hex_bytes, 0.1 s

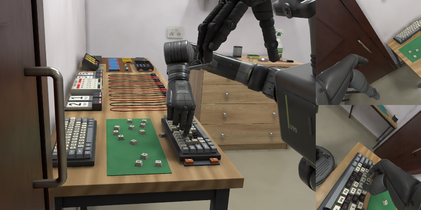R 87 332 876, -1 100 9, 12 9 -99, 12, tips 15 28 124, 15 66 126, 7 43 74, -10 40 66, -22 39 59. L 131 68 523, 0 100 0, 99 -1 16, 96, tips 15 12 123, 21 -106 124, 4 -106 125, -13 -107 122, -28 -104 102. Base. Camera 387, 1 29 96, 100 -4 0

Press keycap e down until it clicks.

8077FF7E5800800800DF78008008008008008008008008008008008008008008008018077FD800800800000800800800800800800800800800800800800800800800800800800
